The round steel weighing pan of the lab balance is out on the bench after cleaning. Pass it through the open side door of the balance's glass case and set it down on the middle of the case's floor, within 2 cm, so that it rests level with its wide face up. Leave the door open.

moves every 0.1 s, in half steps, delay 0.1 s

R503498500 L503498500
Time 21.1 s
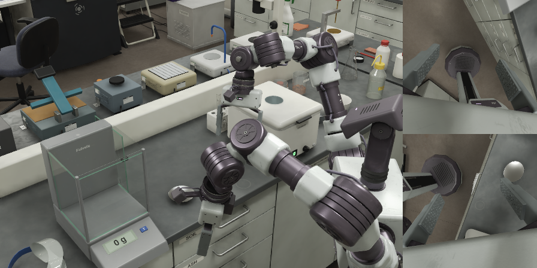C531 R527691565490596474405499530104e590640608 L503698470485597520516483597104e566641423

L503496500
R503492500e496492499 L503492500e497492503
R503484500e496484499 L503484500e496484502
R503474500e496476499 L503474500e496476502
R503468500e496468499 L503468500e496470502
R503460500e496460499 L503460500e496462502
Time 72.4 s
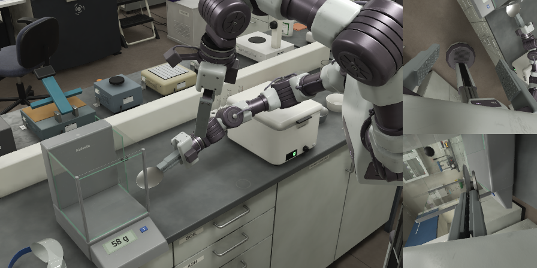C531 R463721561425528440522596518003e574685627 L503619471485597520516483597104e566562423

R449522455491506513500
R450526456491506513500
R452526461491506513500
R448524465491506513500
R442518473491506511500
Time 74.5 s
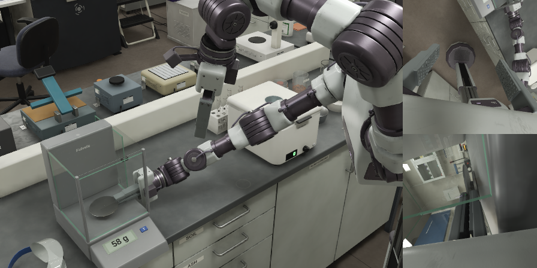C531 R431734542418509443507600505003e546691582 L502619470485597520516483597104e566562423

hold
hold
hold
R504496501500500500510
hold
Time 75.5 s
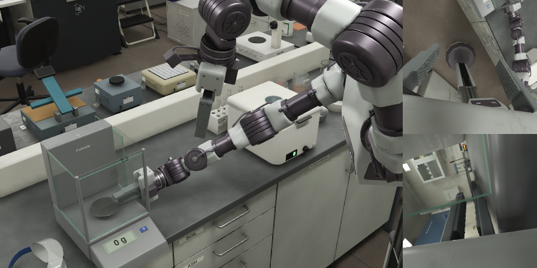C531 R431734542418509443507600505016e546691582 L502619470485597520516483597104e566562423

R504502501
R504504501
R506496500
hold
R504496501
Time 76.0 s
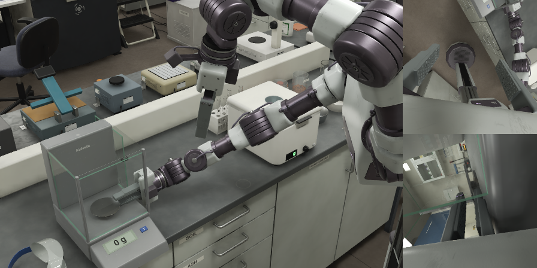C531 R431734542418509443507600505016e546691581 L503619470485597520516483597104e566562423

hold
hold
hold
R507496501
R510498504
R516498509
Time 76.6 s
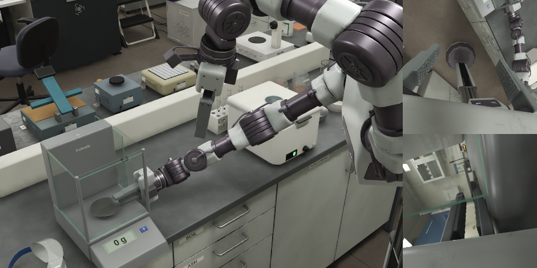C531 R431734542418509443507600505016e546692582 L502619470485597520516483597104e566562423

R522498514
R529498518
R534496519
R540488527500500497500
R546478532501500496514
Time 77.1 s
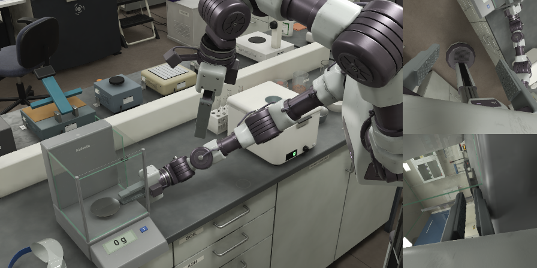C531 R437734546418509443507600505016e554695593 L502619470485597520516483597104e566562423

R555470538502500494500
R564466543507500492525
R568464544507500492500
R568466544505498491523
R562472541505498491500
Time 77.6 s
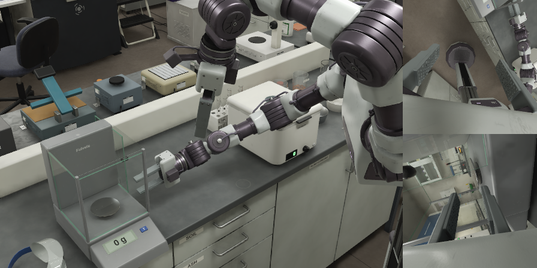C531 R449728555418516445513599509042e566694612 L502619470485597520516483597104e566562423

R555472538504500493521
R543480527502500494500
R531484519503500497500
R518490510
hold
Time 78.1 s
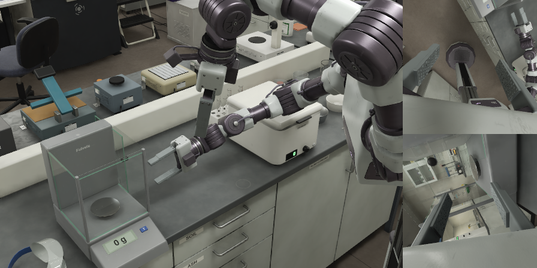C531 R462722564419523446520597513070e578689626 L503619471485597520516483597104e566562423

hold
hold
hold
hold
R501500498
R498500499
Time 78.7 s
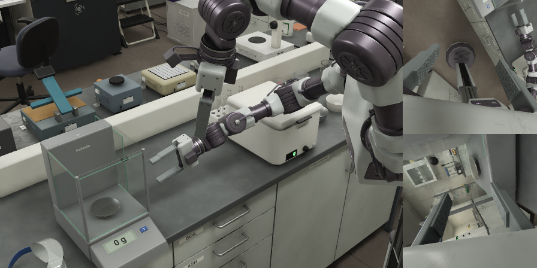C531 R462722564420523445519597513070e577689626 L502619471485597520516483597104e566562423

hold
R501498498
hold
hold
hold
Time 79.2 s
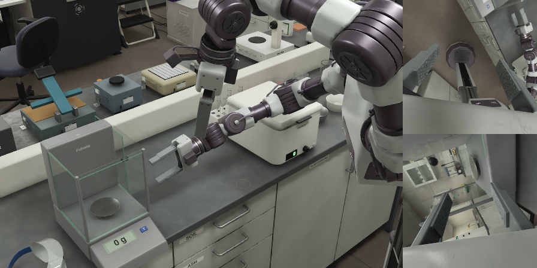C531 R462722564420523445519597513070e577689625 L502619471485597520516483597104e566562423

hold
hold
hold
hold
hold
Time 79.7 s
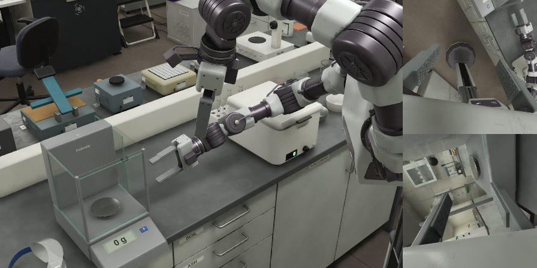C531 R462722564420523445519597513070e577689625 L502619471485597520516483597104e566562423

done
